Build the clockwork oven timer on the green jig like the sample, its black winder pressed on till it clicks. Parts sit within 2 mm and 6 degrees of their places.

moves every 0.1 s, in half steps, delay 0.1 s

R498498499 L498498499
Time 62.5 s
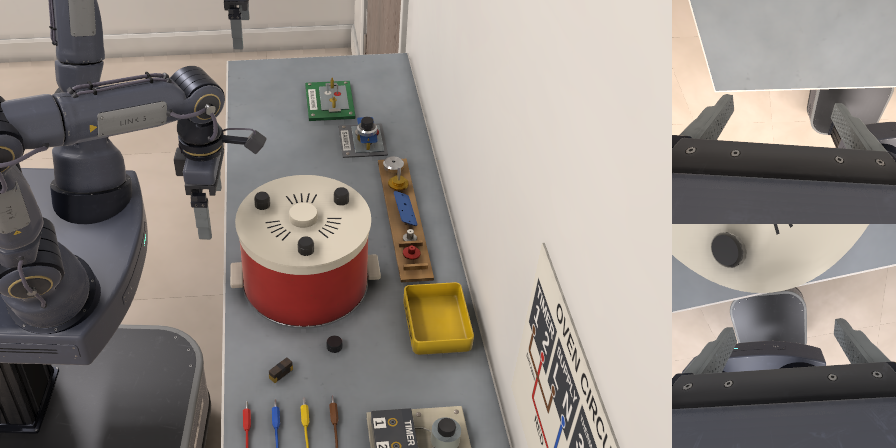C542 R449747529500600500497500400110e385675486 L449749675500600500497500400110e380676641

B500499496
B501498487
R497500497 B501496474
B502494460
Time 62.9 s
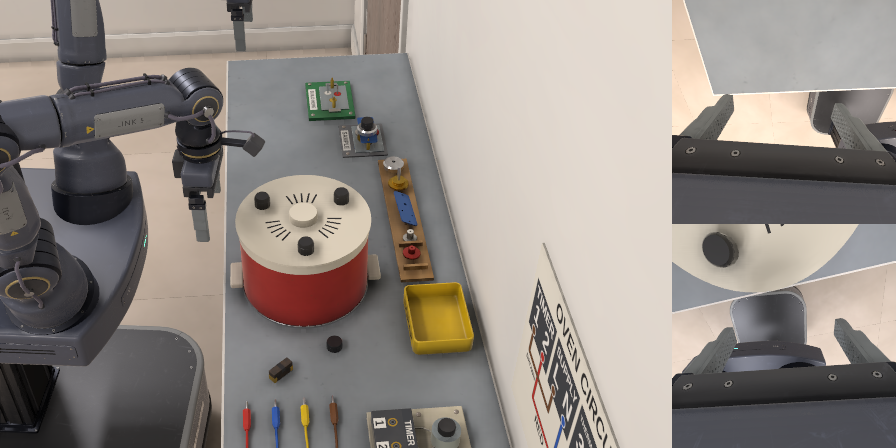C542 R448747525500600500494500400110e383675484 L454749671500600500494500400110e383676640

B502492449
B502490438
B502489431
B503488425
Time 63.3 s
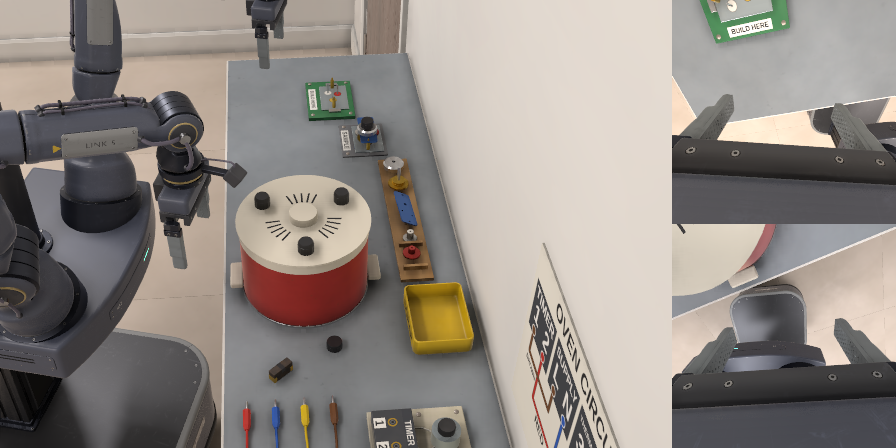C542 R441747506500600500476500403110e370675478 L472749650500600500477500403110e397676631

B503487423
B503487422
B502487422
B502489427
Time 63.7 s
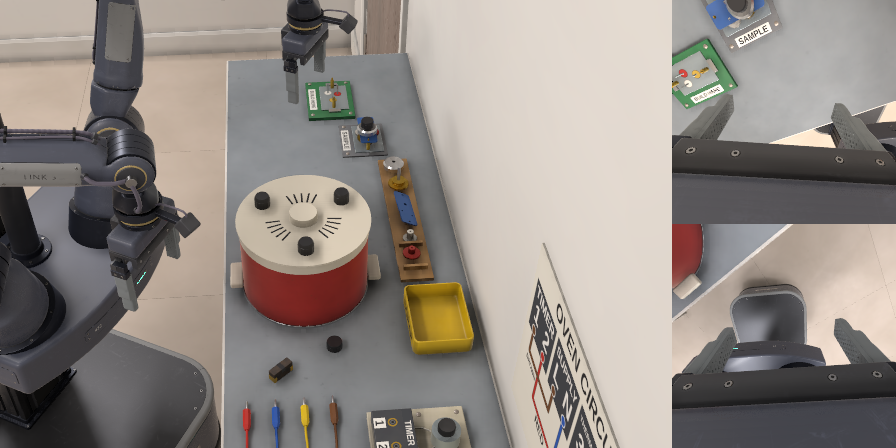C542 R428747484500600500455500411110e352675472 L490749617500600500455500410110e412676616

B502490434
B503491442
B502492454
B502494466
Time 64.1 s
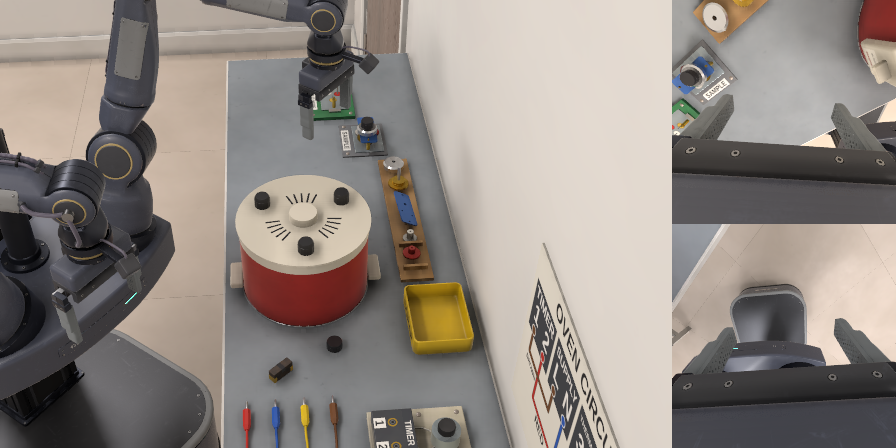C542 R414747470500600500441500419110e337675471 L498749590500600500441500419110e422676602

B501497479
hold
hold
hold
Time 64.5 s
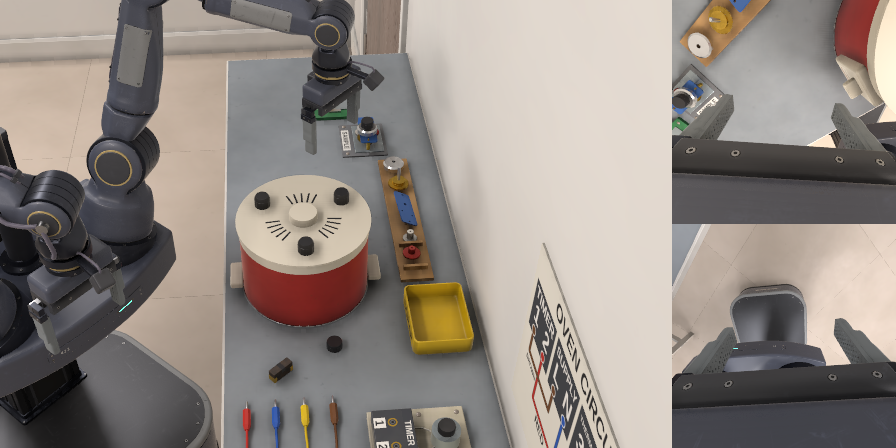C542 R411747467500600500438500422110e334675471 L499749585500600500438500422110e423676599

hold
L506482492500498500460
L518468484500496500460
L537458470500494500460
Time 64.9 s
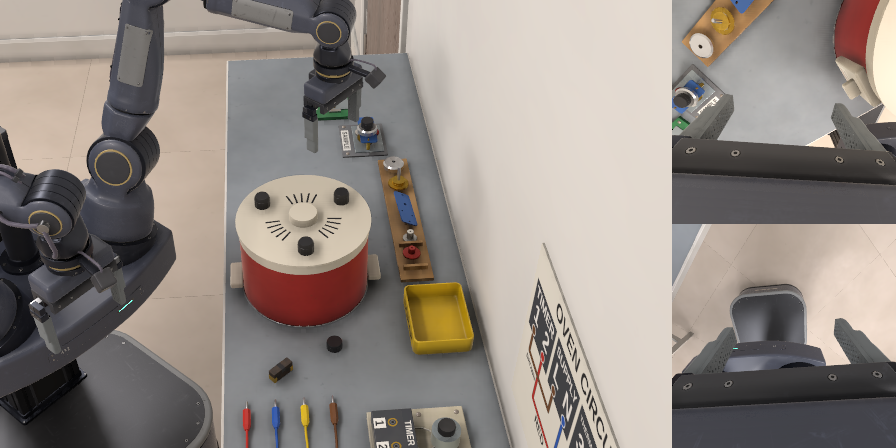C542 R411747467500600500438500422110e334675471 L500747584500600500439500421110e424677599

L553458460500490500460
L570468448500488500460
L579482440500486500460
L583502436500484500460
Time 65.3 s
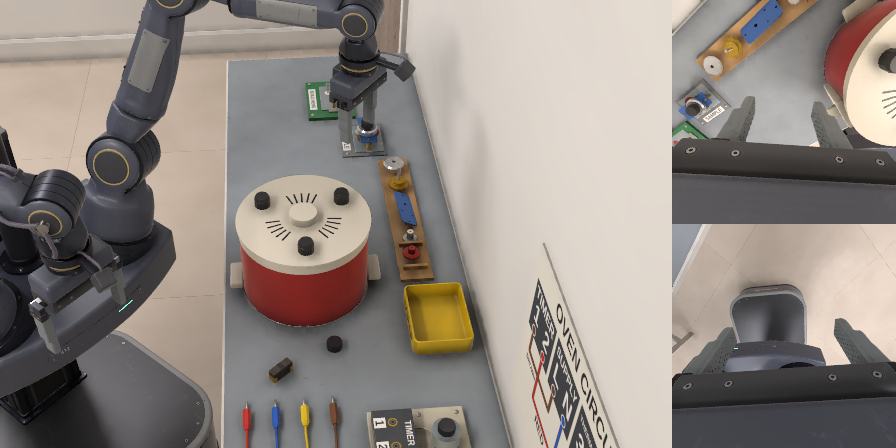C542 R411747467500600500438500422110e334675471 L515740573499600500446500416048e440681594

L581522437500484497500
L571550447500484497500
L557572458500484497500
L539588470500484500500
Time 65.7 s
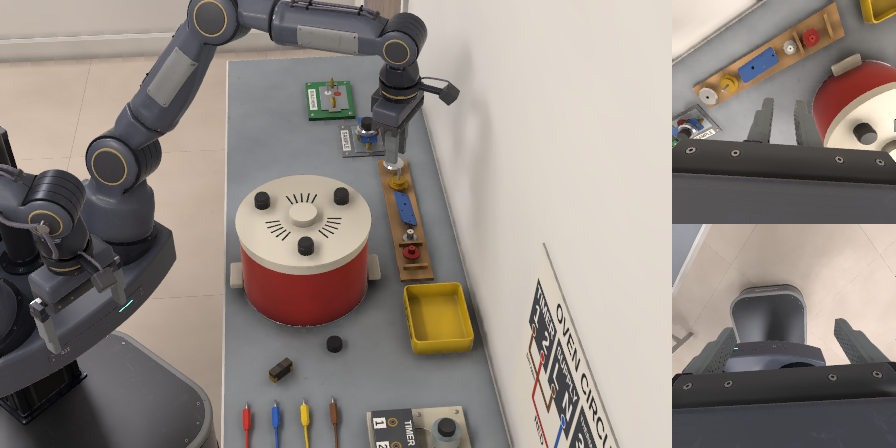C542 R411747467500600500438500422110e334675471 L530749562500600500456500410023e455690586

L526594480500486500500
L516586487498488499500
L510574490500490497500
L507552495
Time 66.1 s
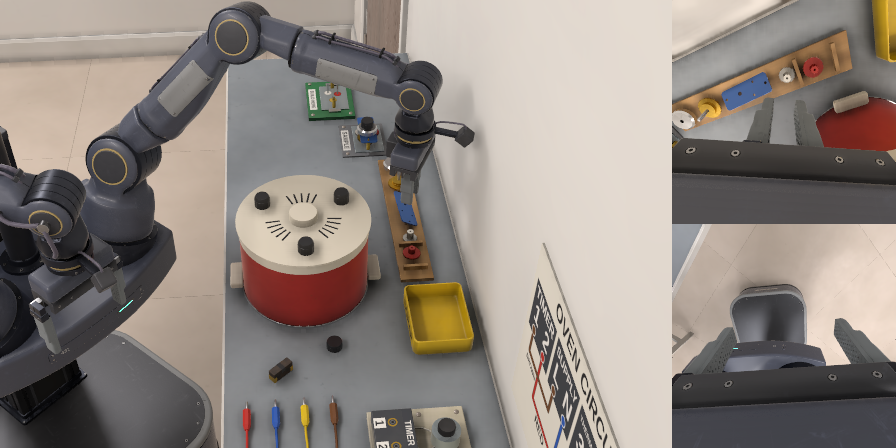C542 R411747467500600500438500422110e334675471 L535767558500600500464500407023e461695583

L503538497500496500500
L500520500
hold
L497496500
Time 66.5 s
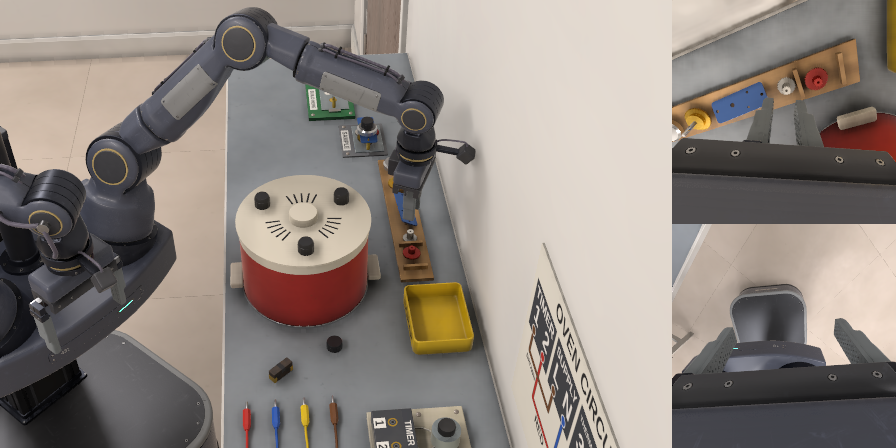C542 R411747467500600500438500422110e334675471 L536773558500600500466500406023e463696583

hold
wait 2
L496496499
hold
hold
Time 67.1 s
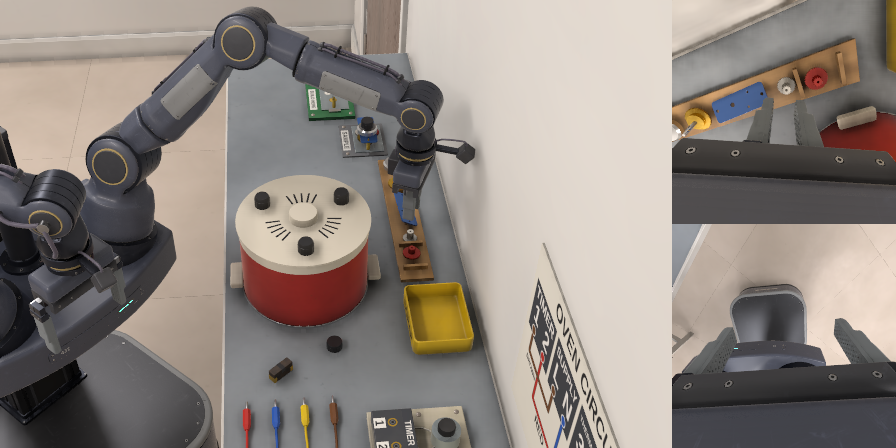C542 R411747467500600500438500422110e334675471 L535772558500600500466500406023e463696583

hold
L498514499
L500532497
L500546497
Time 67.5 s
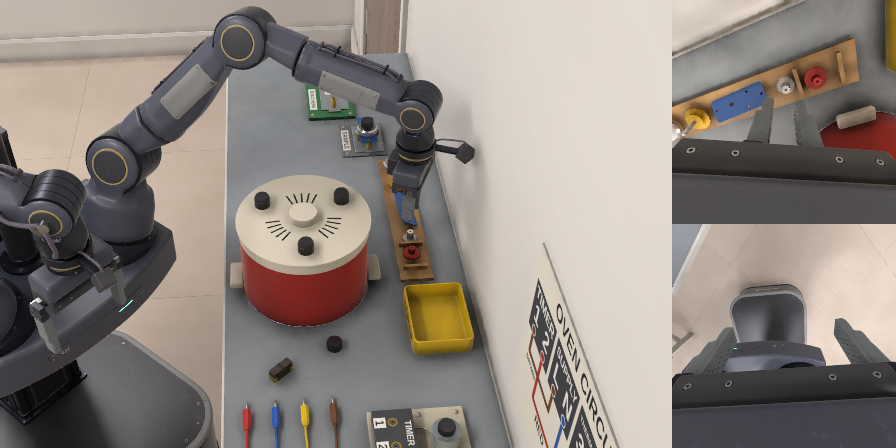C542 R411747467500600500438500422110e334675471 L535774558500600500466500406023e464697582

L500546497501502498500
L497538497
L496526499
L497512500
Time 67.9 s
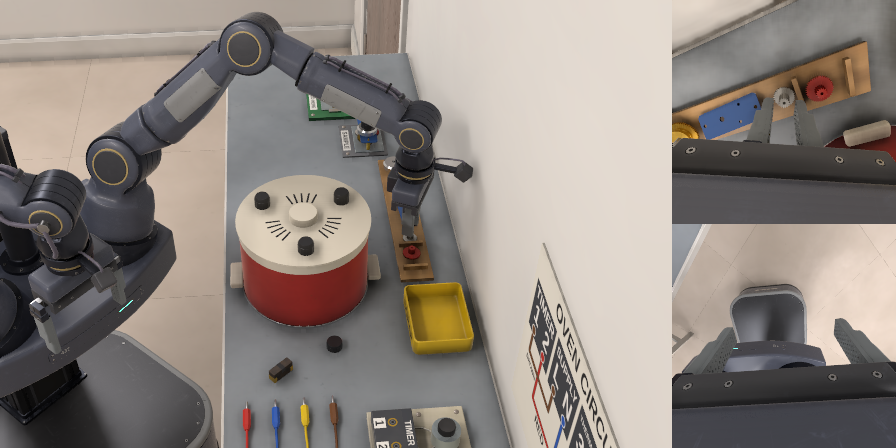C542 R411747467500600500438500422110e334675471 L535783557500600501465501406023e465699582

hold
hold
L499498502500500500486
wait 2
L498498499
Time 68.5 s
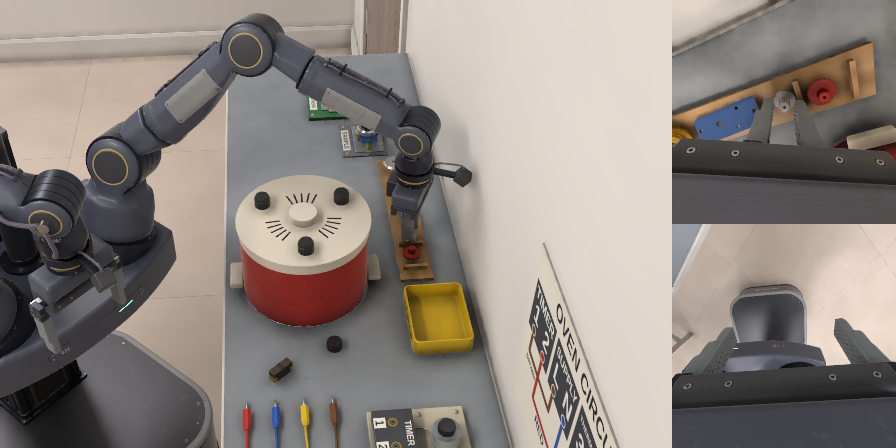C542 R411747467500600500438500422110e334675471 L535785557500600501465501406023e466699582

hold
hold
L497498500500500500497
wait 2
L497480500
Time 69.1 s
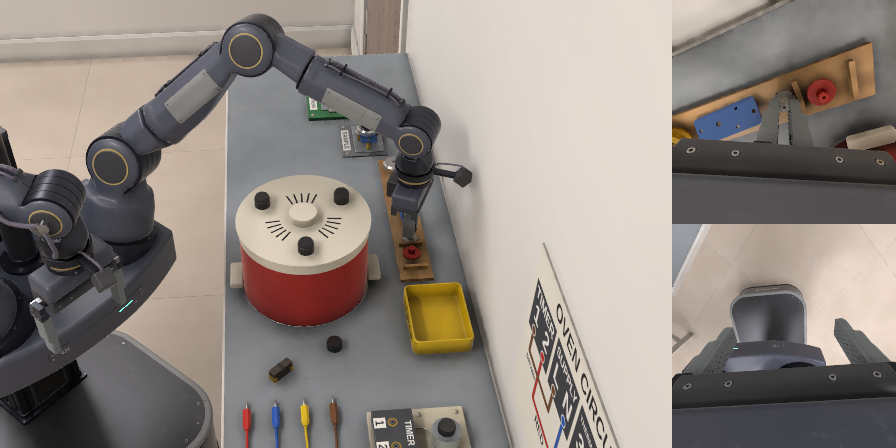C542 R411747467500600500438500422110e334675471 L535785557500600501465501406009e466699582

L497460500
L495436509498496499500
L491426524500490500500
L480432553500486500500
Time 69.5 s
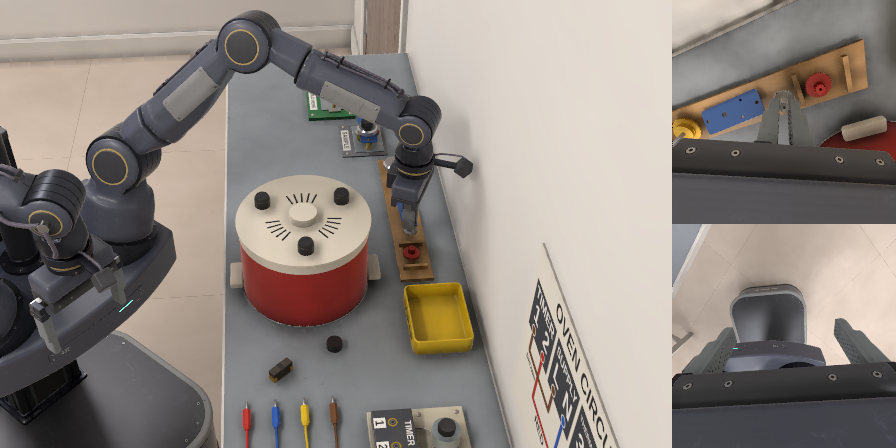C542 R411747467500600500438500422110e334675471 L535775559500600500467500406009e462695583

L470452579500484500500
L465474601500480500500
L464490605500480500500
L463498606500478500500
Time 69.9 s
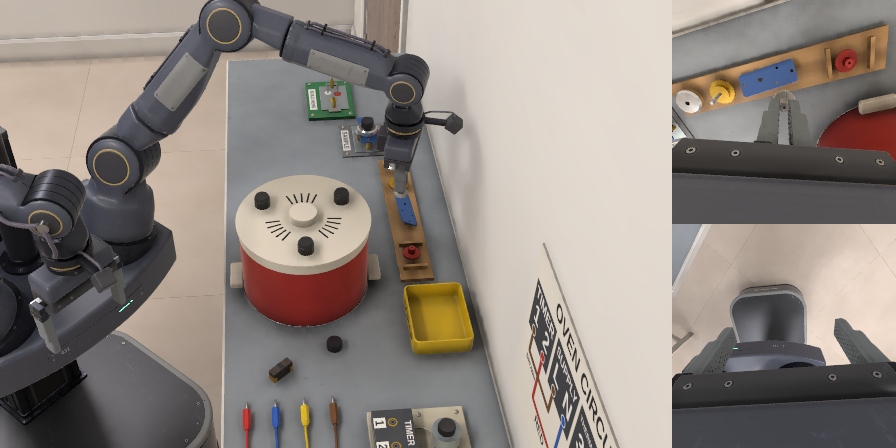C542 R411747468500600500438500422110e334675471 L529767576500600500480500402009e453689591

L462498605502478501500
L460498607500476500500
L462498608500476500500
L462498605500478500500
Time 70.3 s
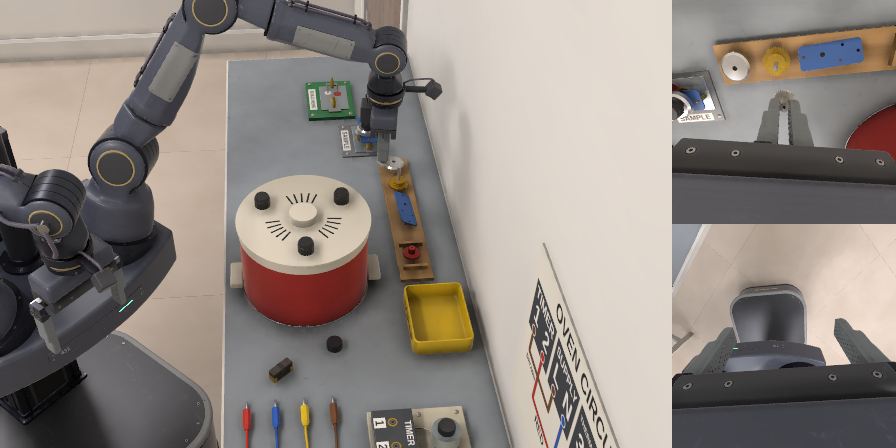C542 R411747467500600500438500422110e334675471 L521767598500600500496500400009e445685597

L463498606502478501500
L463498604500476500500
L463498604500476500500
L462498608500476500500
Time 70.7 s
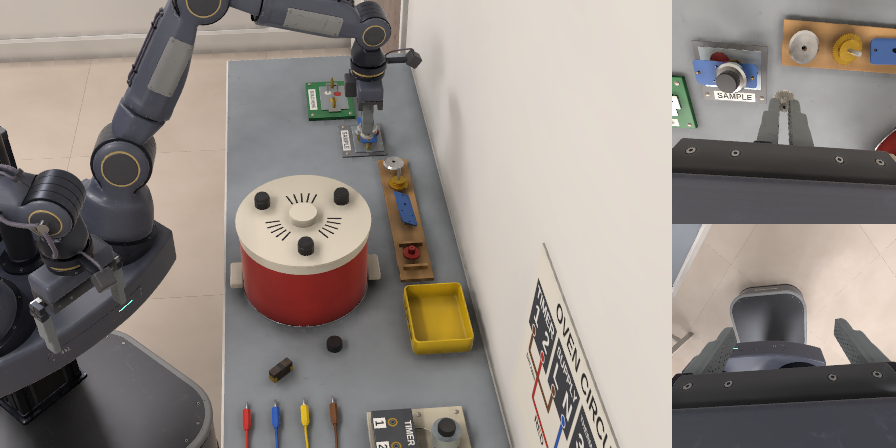C542 R411747467500600500438500422110e334675471 L514767619500600500513500401009e441684601

L463498606502476501500
L462498605502476501500
L462498605501478498500
L462498605501478498500e505514529
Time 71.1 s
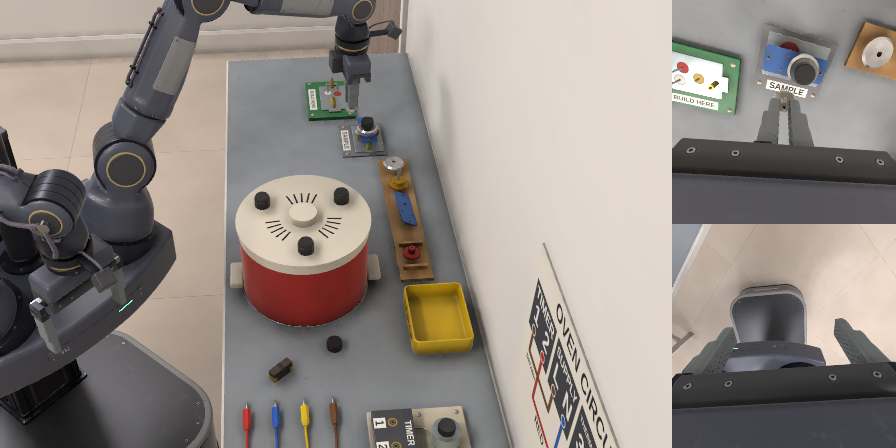C542 R411747467500600500438500422110e334675471 L506767642499600500530500404009e441686605

L463498604500478500500
L463500604500480500500
L464506602500482500500
L470518586502484501500
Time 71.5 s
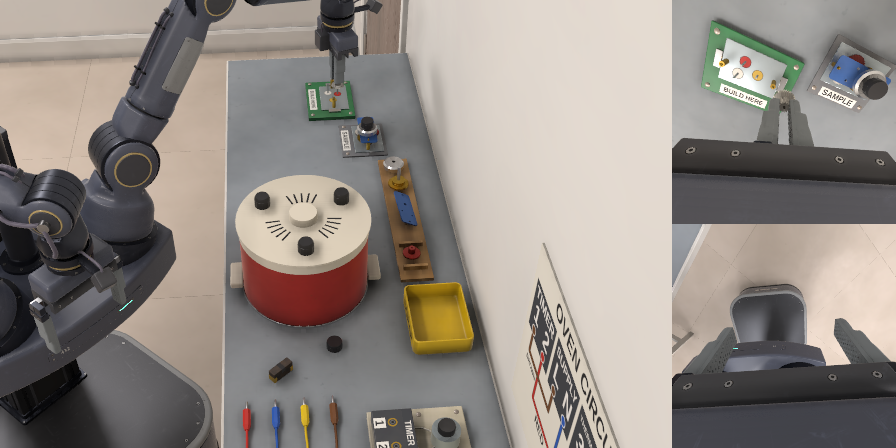C542 R411747468500600500438500422110e334675471 L500767661500600500542500409009e443689610

L477530564503486500500
L485534534501492498500
L493530515501494498500
L497518503500498500500
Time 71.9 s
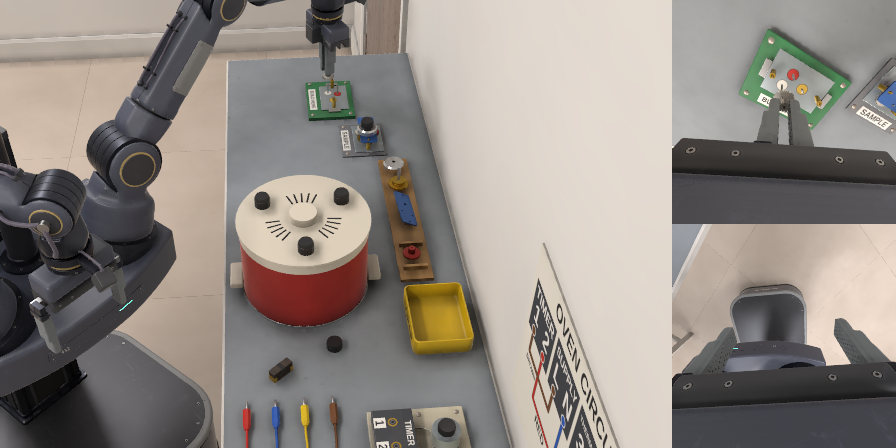C542 R411747468500600500438500422110e334675471 L495774675500600500551500414009e447695617

hold
hold
L498502499
L498506499
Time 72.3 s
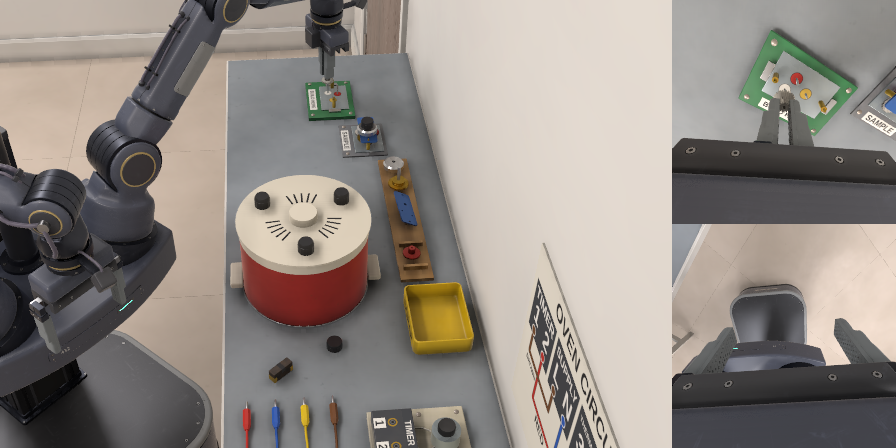C542 R411747468500600500438500422110e334675471 L495775675500600500551501414009e447696617

L498508499
L497506500
L497506500
L497504500
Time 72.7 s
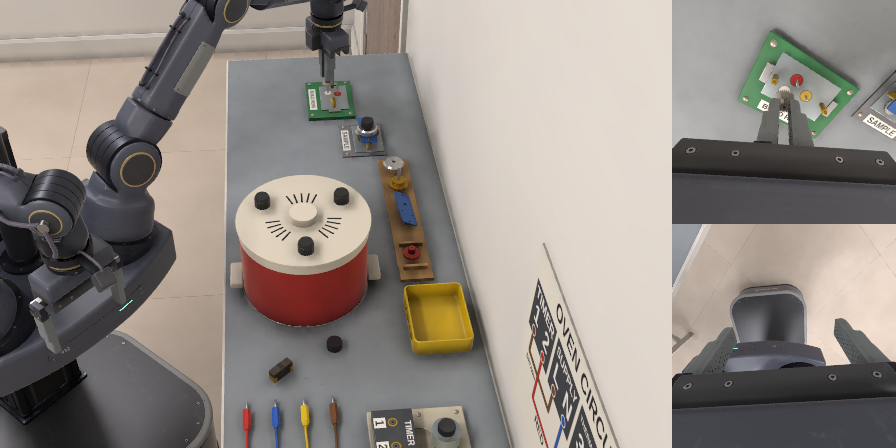C542 R411747468500600500438500422110e334675471 L495777676500600501551501414009e447696617

L498502499
hold
hold
L497498500
